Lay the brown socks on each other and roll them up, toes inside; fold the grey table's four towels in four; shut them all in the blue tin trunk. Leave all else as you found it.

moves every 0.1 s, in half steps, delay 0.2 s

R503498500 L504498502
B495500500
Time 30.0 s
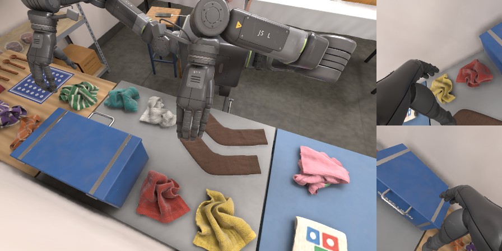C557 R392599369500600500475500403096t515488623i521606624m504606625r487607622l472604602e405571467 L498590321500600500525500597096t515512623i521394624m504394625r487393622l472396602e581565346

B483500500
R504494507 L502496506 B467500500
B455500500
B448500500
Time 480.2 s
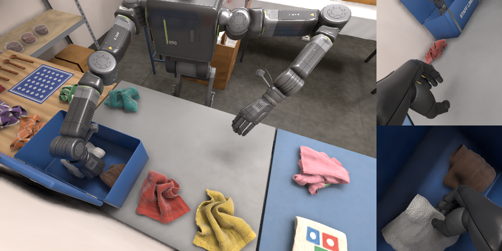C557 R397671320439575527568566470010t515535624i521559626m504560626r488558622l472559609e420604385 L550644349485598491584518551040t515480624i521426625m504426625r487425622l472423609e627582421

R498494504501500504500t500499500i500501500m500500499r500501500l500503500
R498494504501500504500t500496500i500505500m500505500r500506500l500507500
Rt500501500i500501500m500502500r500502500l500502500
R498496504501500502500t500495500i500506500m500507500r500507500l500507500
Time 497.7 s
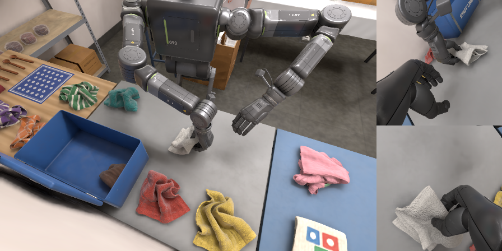C557 R505666345446581520576558472007t516537624i522560626m504560625r487554622l472554609e449598383 L550644349485598491584518551040t515480624i521426625m504426625r487425622l472423609e627582421

R510518497497500490500e500526503
R510516497495500491500e500524503
R509514498496500493500e501524504
R508510501496500493500e503522503
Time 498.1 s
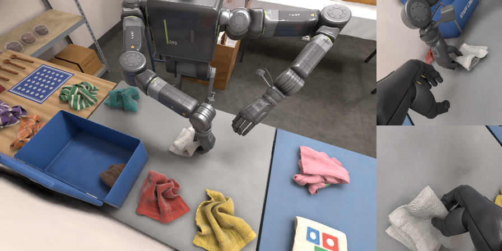C557 R508670343451585518580552470007t516538624i522560626m504560626r487554622l472554609e448603383 L550644349485598491584518551040t515480624i521426625m504426625r487425622l472423609e627582421

R504506499e503518503
hold
hold
hold
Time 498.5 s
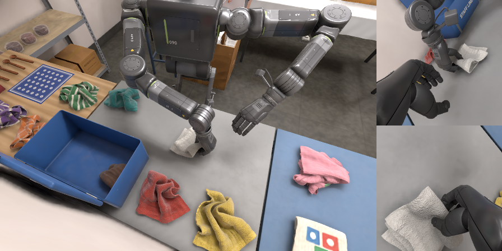C557 R509672343454587517581549470007t516538624i522560626m504560626r487554622l472554609e448607384 L550644349485598491584518551040t515480624i521426625m504426625r487425622l472423609e627582421

R500498503
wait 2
R497496503
R494492502
R488484505
R484480506
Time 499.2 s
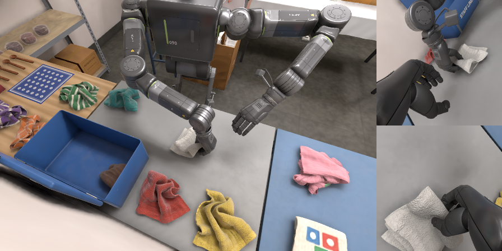C557 R509672343454587517582549470007t516538624i522560626m504560626r487554622l472554609e447607384 L550644349485598491584518551040t515480624i521426625m504426625r487425622l472423609e627582421

R481476509
R478472508502498499500
R477468510
R477466510
